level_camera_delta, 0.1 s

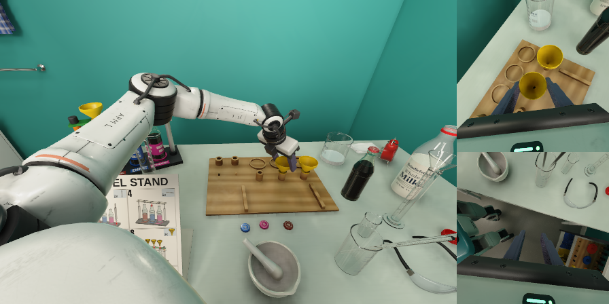R 350 337 1, -4 98 20, 98 0 18, 42. L 213 445 564, 38 87 32, 64 0 -77, 69. Base. Head 44 35. Camera 533, 0 57 82, 100 0 0

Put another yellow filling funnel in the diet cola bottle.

L500489500500500500498 B500500500 E500500
